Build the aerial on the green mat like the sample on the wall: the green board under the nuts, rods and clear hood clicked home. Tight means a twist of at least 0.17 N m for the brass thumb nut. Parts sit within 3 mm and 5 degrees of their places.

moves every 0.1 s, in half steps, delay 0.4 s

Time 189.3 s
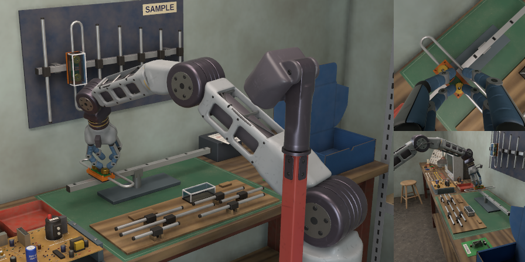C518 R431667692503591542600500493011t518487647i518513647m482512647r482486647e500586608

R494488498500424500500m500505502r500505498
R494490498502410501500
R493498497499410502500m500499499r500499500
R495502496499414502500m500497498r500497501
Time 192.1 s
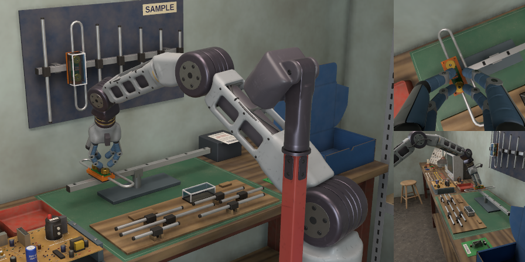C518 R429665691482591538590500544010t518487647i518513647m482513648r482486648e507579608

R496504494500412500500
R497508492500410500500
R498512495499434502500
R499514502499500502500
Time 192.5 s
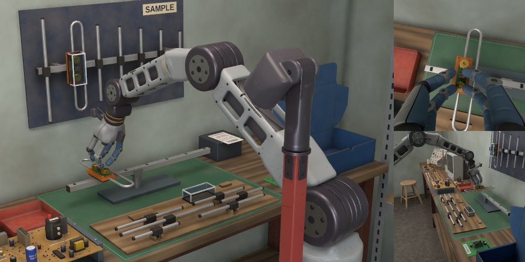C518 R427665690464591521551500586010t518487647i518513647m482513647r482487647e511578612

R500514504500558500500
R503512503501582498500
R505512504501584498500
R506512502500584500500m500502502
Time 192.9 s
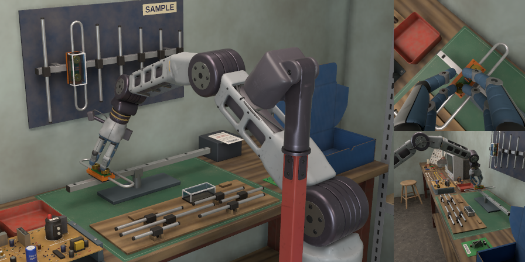C518 R426667689458590507516500599010t518487647i518513647m482512646r482486647e512582617

R506512502500584500500
R506512502500584500500
R506512502500586500500
R506510500500588500500m500503503r500502499
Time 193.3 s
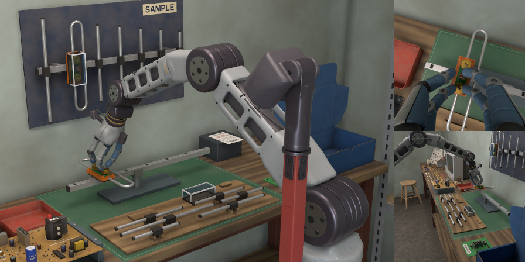C518 R427667691467591526561500580010t518487647i518513647m482512645r482486647e511578612

R508508501501592498500
R504502500503556499500m500504503
R499492497502488501500
R495488496500434500500m500504502
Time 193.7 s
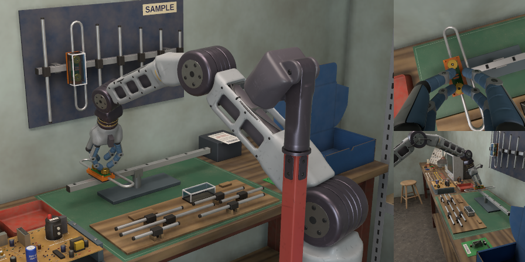C518 R429667692489591540596500527010t518487647i518513647m482512646r482486647e504581608

R494490498500412500500
R491500496499410502500m500499499
R494500498501414503500m500498498
R495500496499418502500
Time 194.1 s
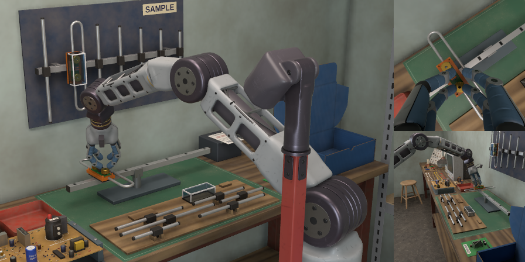C518 R430666692493591541599500516010t518487647i518513647m482514648r482487647e502583608

R495500496500416500500
R495502496500414500500
R496506494499410502500
R498510495499416502500
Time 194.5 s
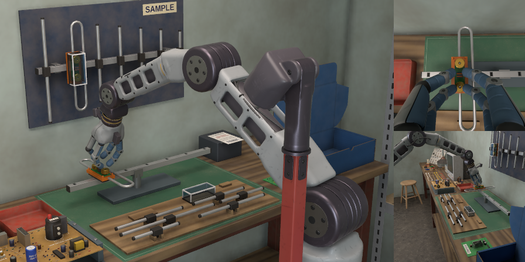C518 R427665690469591528568500574010t518487647i518513647m482513647r482487646e510577610

R499514497499472502500
R499514502500538500500
R500514504501578498500
R502514505501584498500r500499501
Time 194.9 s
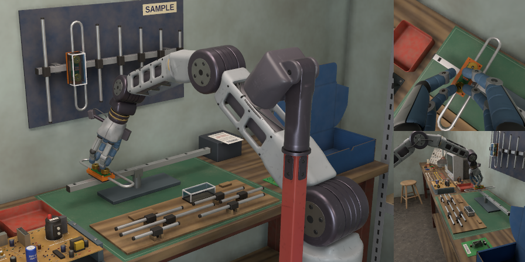C518 R427666689459591509521500598010t518487647i518513647m482513647r482487646e512580615

R505514504500584500500
R505512504500584500500
R506512502500584500500m500501501
R507512503501584498500
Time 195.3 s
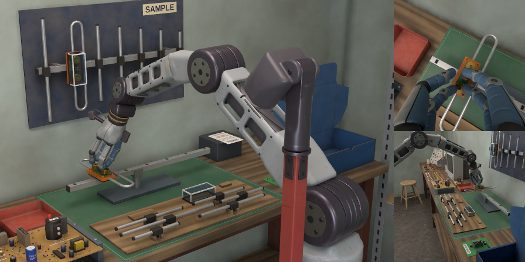C518 R427667690464591521550500587010t518487647i518513647m482513646r482488646e511579613

R508512501501586498500m500501502
R508510501503590499500
R509508499503586499500
R504508500503556499500r500499501
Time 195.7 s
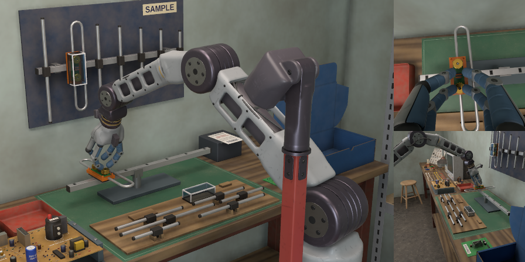C518 R428667692477591535585501552010t518487647i518513647m482513646r482488646e508578609

R503508499501524498500
Rm500503501
hold
hold
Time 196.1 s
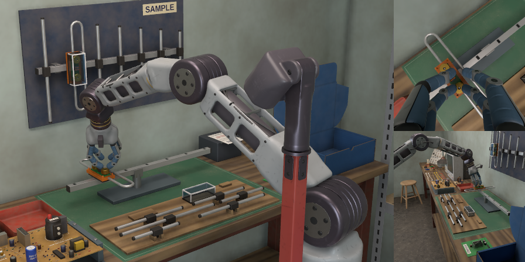C518 R430667692502591542600500495010t518487647i518513647m482512647r482487647e500586608

R498502499502478501500m500504501
R494492498500444500500
R493488495500418500500
R493492497500410500500m500501500
R494498498502412501500m500499499r500500499
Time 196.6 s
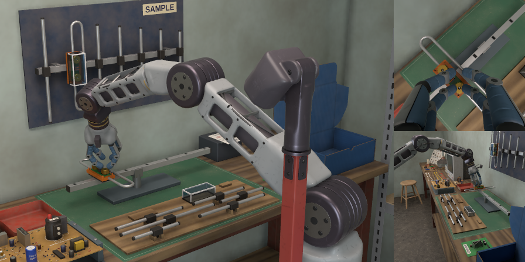C518 R431667692503591542600500493010t518487647i518513647m482512647r482487647e500587608

R494502498500414500500m500498499
R493500495499416502500
R495502496499416502500
R496500494499414502500
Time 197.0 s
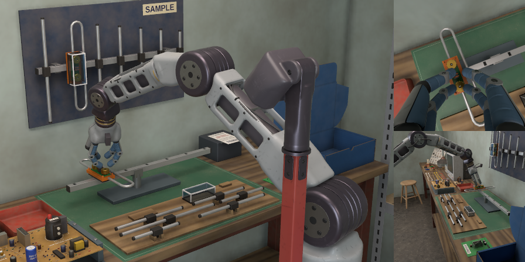C518 R429665691484591538592500540010t518487647i518513647m482515648r482486647e506579608

R496506494500410500500
R496512494500420500500
R498514499500478500500
R500514504500544500500
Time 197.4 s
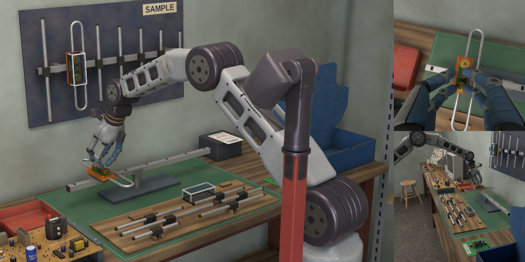C518 R427666690465591523555500583010t518487647i518513647m482513647r482487646e511578612

R503514503500578500500r500501500
R505512504500584500500
R506512502500584500500
R506512502500584500500m500502502
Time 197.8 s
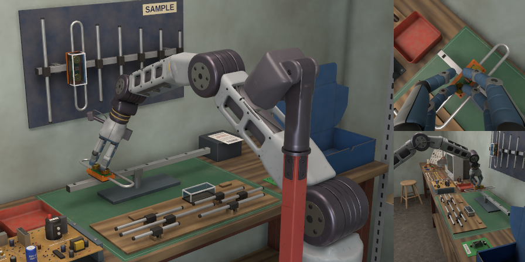C518 R426667689459591508518500598010t518487647i518513647m482512646r482486646e512581616

R506512502500584500500
R506512502500586500500
R506512500500588500500m500503503r500502500
R507510498501590498500
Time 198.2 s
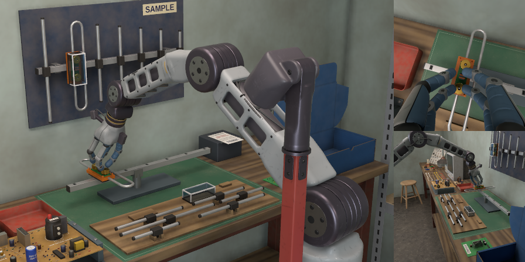C518 R427667691469590529568500573010t518487647i518513647m482512645r482486647e509578610

R505504498501572498500
R501494498500510500500m500504502
R496488499500448500500m500504502
R494490498502416501500
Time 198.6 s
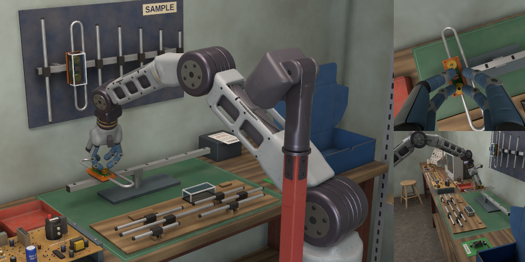C518 R429667692487591540595500531010t518487647i518513647m482512646r482486647e505580608

R491498496501410503500m500499500
R495500496499414502500m500498499
R495500496500416500500
R495500496500416500500m500499499
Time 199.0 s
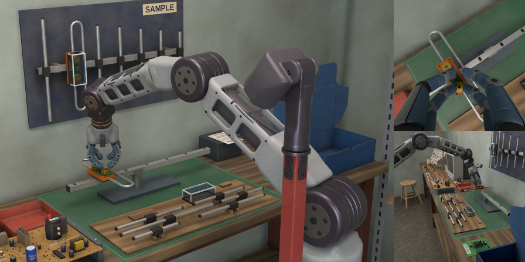C518 R429665692489591540596500526010t518487647i518513647m482515648r482487647e505580608

R495500496499416502500
R496504494499412502500
R497510492499410502500
R497514497500450500500
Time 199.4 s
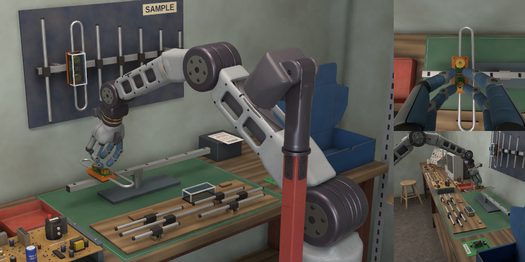C518 R428665691470591530571500571010t518487647i518513647m482514648r482487647e510577610

R499514504500520500500
R500514504500570500500
R503514503500584500500
R505514504500584500500m500502501
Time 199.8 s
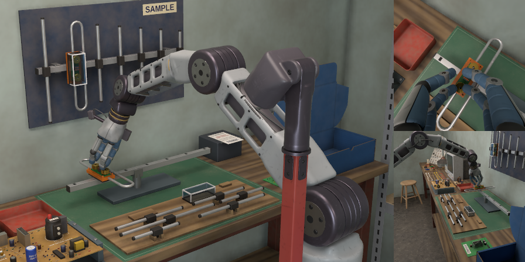C518 R426667689458591505512500599010t518487647i518513647m482513647r482487647e512583617

R506512502499584497500r500501499
R506512502498584499500m500503502
R506512500500584500500
R508512501503586499500
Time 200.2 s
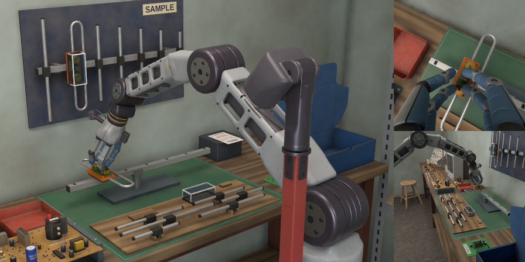C518 R427667690462590520546500589010t518487647i518513647m482511646r482486647e511579613

R508510501501590498500
R507506498500588500500m500504503
R503498499502536501500m500505503
R497488497502468501500
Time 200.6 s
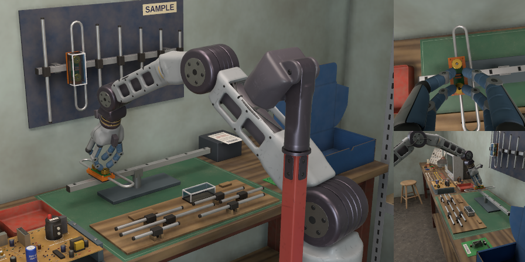C518 R429667692481591538590500544010t518487647i518513647m482512645r482486647e505580608

R494488498500424500500
R493492497500412500500m500501500
R493500497500412500500m500498499
R495500496501416503500
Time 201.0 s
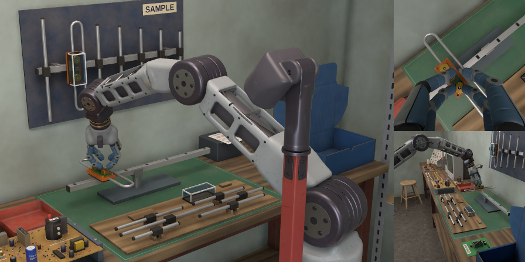C518 R430667692498591542600500503010t518487647i518513647m482512646r482486647e501585608

R495502496499416502500m500498499
R495500496500416500500
R495502496500414500500
R497508492499410502500
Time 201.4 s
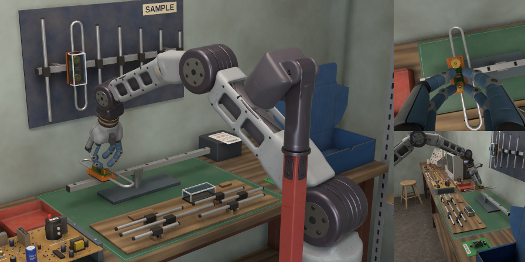C518 R428665691474591533579500561010t518487647i518513647m482515648r482487646e509577609

R498514495499428502500
R498514499500492500500
R499514504500552500500
R501512503500582500500
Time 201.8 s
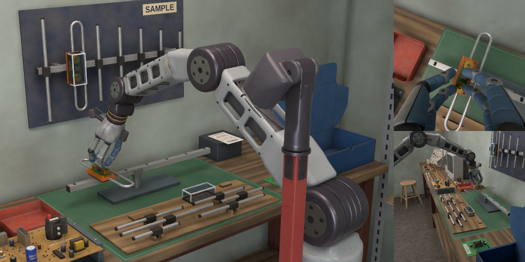C518 R427665690462591517540500592010t518487647i518513647m482513647r482487646e512579613

R505512504500584500500m500501501
R506512502499584497500r500501500
R506512502498584499500
R506512502500584500500
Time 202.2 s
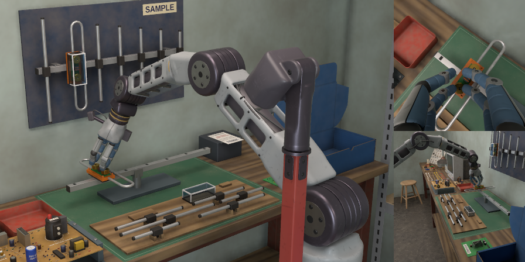C518 R426667690460590515534500594010t518487647i518513647m482512646r482486647e512579614

R506512500500584500500m500502502
R506510500501588498500
R506508500501592498500
R506508500503578499500
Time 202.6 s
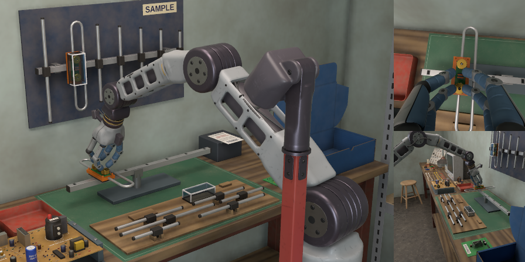C518 R428667691472591531575500566010t518487647i518513647m482512646r482486647e509578610

R504508500502546501500
Rm500504503
hold
hold
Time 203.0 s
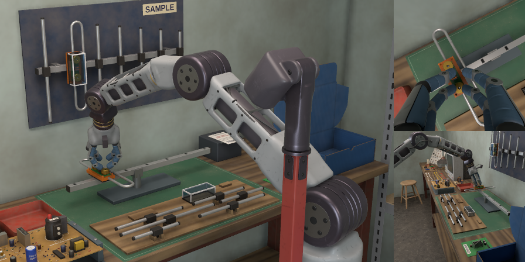C518 R430667692495591541599500513010t518487647i518513647m482512646r482486647e502583608

R496498499501464498500m500505502
R493490497500428500500
R493490497502410501500
R493496497501410503500m500500499
